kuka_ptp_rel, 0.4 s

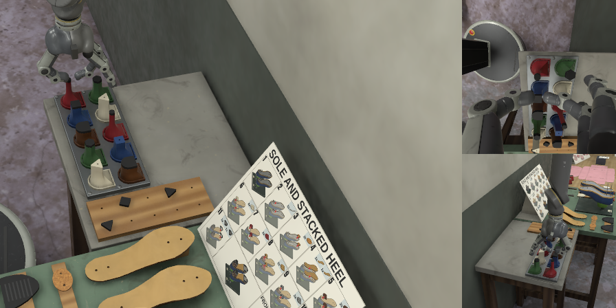R joints -19 47 -9 129 51 10 -51, 437 70 122, 1 0 -100, 99 15 1, 13, tips 0 -19 157, 30 94 176, 0 17 159, -30 94 176. Torso joints 961. Base. Camera 401 -1342 1437, 22 64 -74, 97 -20 12

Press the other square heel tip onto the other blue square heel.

PTP_REL {A1 8.48, A2 1.08, A3 -5.30, A4 -3.74, A5 -2.24, A6 5.94, A7 -5.27}
GRIP(23.1)
SET_thumb({thumb_x 0.0, thumb_y -1.6, thumb_z 0.3})
SET_index({index_x 0.0, index_y 20.3, index_z -13.5})
SET_middle({middle_x 0.0, middle_y 1.5, middle_z 0.2})
SET_ring({ring_x 0.0, ring_y 20.0, ring_z -12.8})
